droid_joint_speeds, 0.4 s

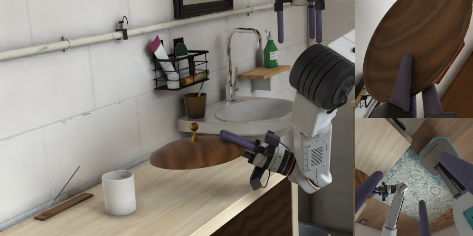R joints 126 14 81 106 94 99 -124, 427 86 371, 0 0 -100, 0 -100 0, 116. L joints 62 72 56 116 -118 142 -134, 504 452 158, 82 40 41, -57 69 45, 19. Torso joints 775. Camera -220 1721 560, 55 -81 -23, -83 -55 -7

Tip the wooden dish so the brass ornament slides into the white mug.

[0.00, 0.00, 0.00, 0.00, 0.00, 0.00, 0.00, 0.00, 0.02, -0.03, 0.18, -0.08, 0.23, 0.21, -0.29, 1.00, 0.000]
